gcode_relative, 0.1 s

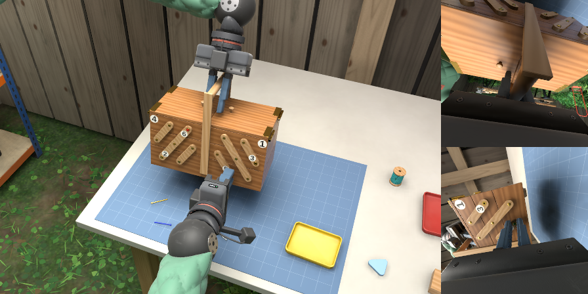R 870 2 142, 54 81 -21, -12 -18 -98, 12. L 870 109 254, -34 -51 -79, 83 -55 0, 16. Camera 690 -604 880, 18 68 -71, 97 -26 0

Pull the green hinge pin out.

T1 G91 G1 X-0.4 Y0.1 Z-0.1
T2 G91 G1 X0.0 Y0.0 Z0.0 A0.0 B0.0 C0.0 S0.0
